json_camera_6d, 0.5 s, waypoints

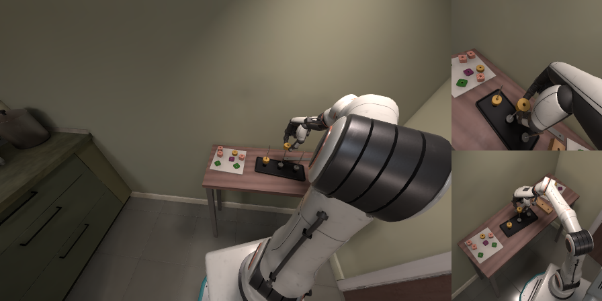R 314 -29 748, -17 74 66, -15 -68 72, 17, tips 21 40 176, 22 92 178, 9 64 90, -14 60 79, -31 59 72. Base. Camera 683, 0 -73 -69
{"arm": {"position": [0.314, -0.029, 0.748], "rotation": [-0.973, -0.025, -0.229, -0.152, -0.677, 0.720], "gripper": 0.017, "thumb": [0.021, 0.040, 0.176], "index": [0.022, 0.092, 0.178], "middle": [0.009, 0.064, 0.090], "ring": [-0.014, 0.060, 0.079], "little": [-0.031, 0.059, 0.072]}, "base": [0.000, 0.000, 0.000]}

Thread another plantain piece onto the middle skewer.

{"arm": {"position": [0.313, 0.007, 0.782], "rotation": [-0.973, -0.026, -0.229, -0.151, -0.678, 0.720], "gripper": 0.002, "thumb": [0.022, 0.048, 0.174], "index": [0.023, 0.085, 0.176], "middle": [0.009, 0.064, 0.090], "ring": [-0.014, 0.060, 0.079], "little": [-0.031, 0.059, 0.072]}, "base": [0.000, 0.000, 0.000]}
